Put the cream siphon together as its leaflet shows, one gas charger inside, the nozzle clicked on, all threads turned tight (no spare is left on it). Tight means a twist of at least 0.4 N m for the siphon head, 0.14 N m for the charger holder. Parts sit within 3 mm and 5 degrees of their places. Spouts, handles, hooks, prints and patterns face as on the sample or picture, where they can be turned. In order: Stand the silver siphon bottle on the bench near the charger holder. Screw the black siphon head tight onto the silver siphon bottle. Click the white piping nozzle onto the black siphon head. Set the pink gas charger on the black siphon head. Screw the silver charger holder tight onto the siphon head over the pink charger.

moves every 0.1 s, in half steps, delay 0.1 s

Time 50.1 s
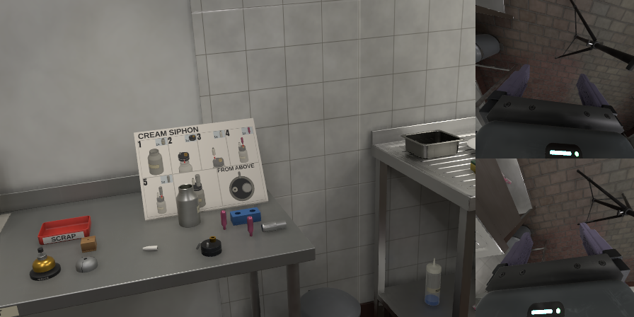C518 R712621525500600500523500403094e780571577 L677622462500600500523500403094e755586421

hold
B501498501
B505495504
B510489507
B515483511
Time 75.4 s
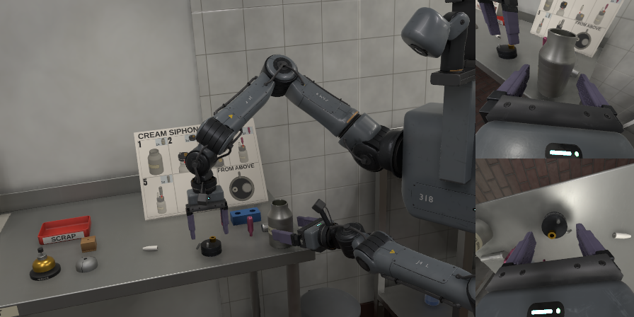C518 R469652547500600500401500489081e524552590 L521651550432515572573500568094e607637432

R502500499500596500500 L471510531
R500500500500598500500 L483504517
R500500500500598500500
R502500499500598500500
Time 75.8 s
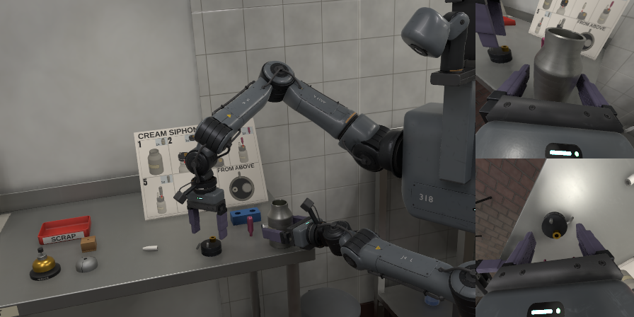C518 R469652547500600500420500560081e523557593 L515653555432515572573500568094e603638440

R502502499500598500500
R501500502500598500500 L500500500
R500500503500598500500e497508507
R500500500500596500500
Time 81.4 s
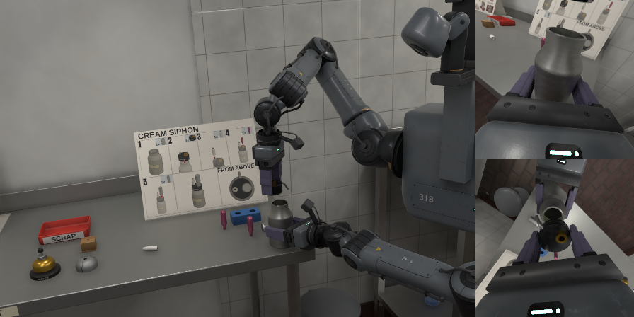C518 R514625554499600500456499410057e557545617 L516653555433514572573500568070e603638440

hold
R513514493502500499500
R525528490
R522534489
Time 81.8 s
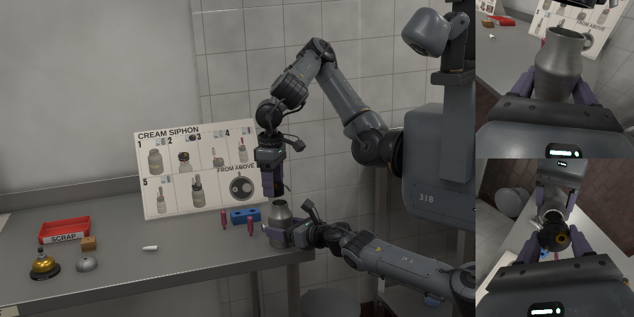C518 R516627553500600500456500410057e556545617 L516653555433514572573500568070e603638440

R514532492
R508528497500500497500
R502524499
R500514500
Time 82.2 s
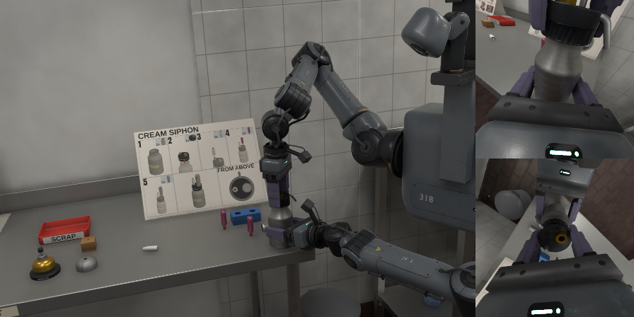C518 R519634552501600501455501410057e552547617 L516653555433514572573500568070e603638440

hold
hold
hold
hold
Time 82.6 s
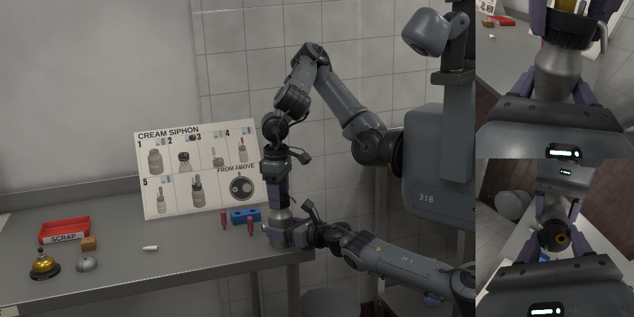C518 R519635552501600501455501410057e552548617 L516653555432514572573500568070e603638440

R500506500500528500500
R500506500500560500500
R500506500501584502500
R500506500501602502500
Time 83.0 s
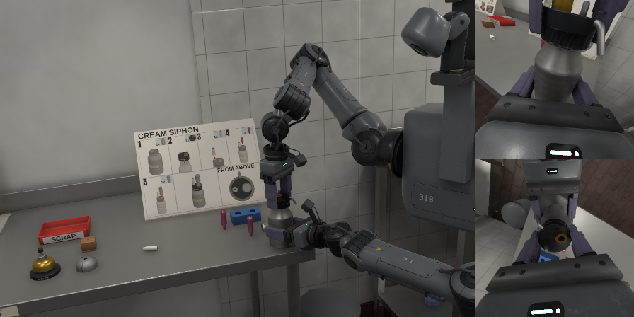C518 R519635552501600500431501428057e551549618 L516653555433514572573500568070e603638440

R500506500500610500500
R500506500500610500500
R500506500500610500500
R500506500501610502500e506494498
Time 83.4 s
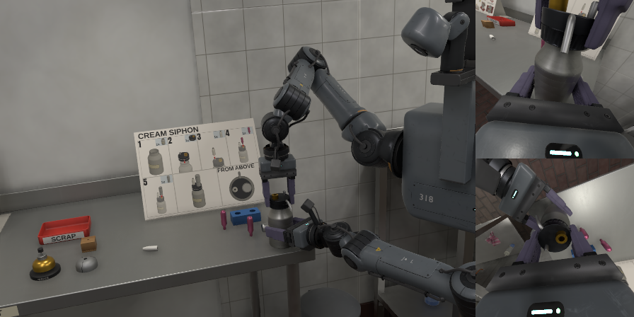C518 R519635552501600500400501502057e550551619 L516653555433514572573500568070e603638440

R500506500501610502500e514482492
R500506500501610502500
R500506500501610502500
R500506500501612502500
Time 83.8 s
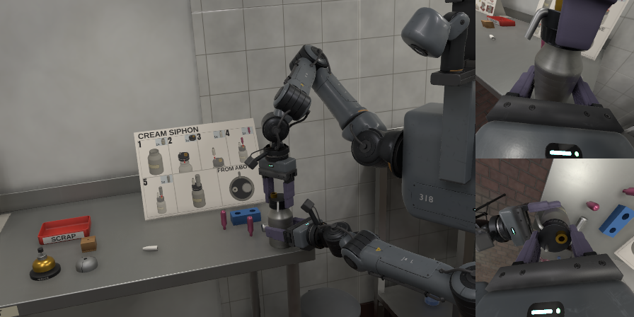C518 R519635552501600499434501576057e551550619 L516653555433514572573500568070e603639440

R500506500501612502500
R500506500501610502500e494504499
R500506500503610500500
R500506500502610499500e509482489
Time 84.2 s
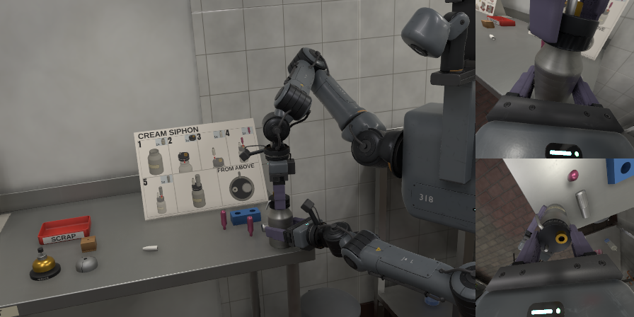C518 R519635552500600499513501599057e550552620 L516653555433514572573500568070e603639440

R501506502502610499500
R501506502502612499500e498496497
R501506502502612499500
R500506500502610499500
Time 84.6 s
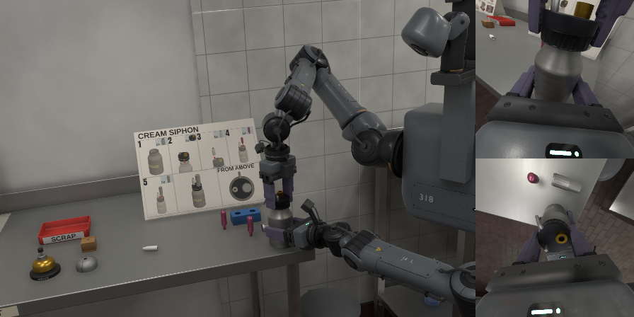C518 R519635552499600500583501556057e551550619 L516653555433514572573500568070e603638440

R500506500502610499500
R501506502502610499500
R501506502500612500500e507488493
R500506500500612500500e513480488
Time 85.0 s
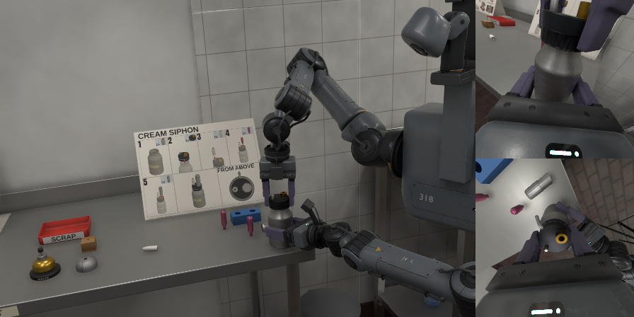C518 R519635552499600500597501476057e549552619 L516653555433514572573500568070e603638440

R500506500500610500500
R500506500500606500500
R500506500500588500500
R500506500500564500513
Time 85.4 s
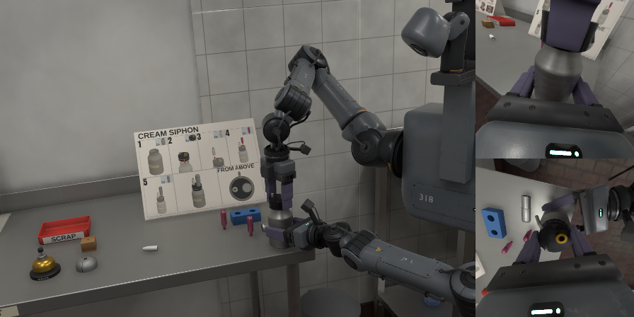C518 R518635552500600501550501413057e550550618 L516653555433514572573500568070e603638440

R500504500500534500500
R500498500500508500500
R500484500500488500500e513486498
R500468500500470500500
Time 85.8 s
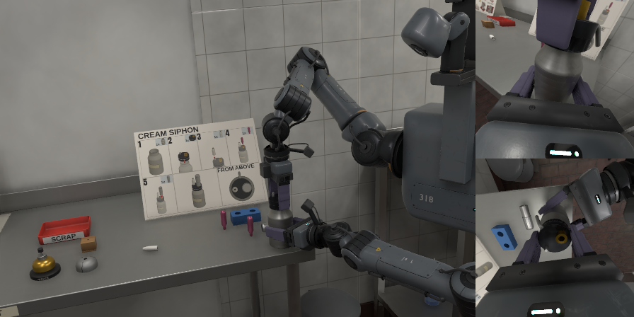C518 R519635552500600501532501405058e549551619 L516653555432514572573500568070e603639440

R500466500500438500500
R500480500499408498500
R498490501500396497500
R498496501502394499500
